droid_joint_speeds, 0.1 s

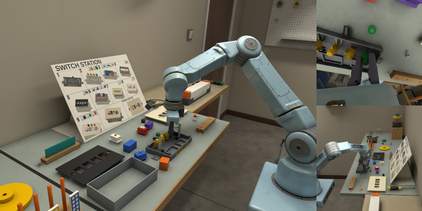R joints 25 45 72 104 -70 79 -171, 512 172 40, 1 1 -100, 52 -85 0, 15. Torso joints 404. Camera 125 903 437, 49 -80 -34, -84 -54 5

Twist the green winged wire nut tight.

[-0.02, -0.11, -0.10, 0.06, 0.15, -0.13, 1.21, 0.83, 0.001]
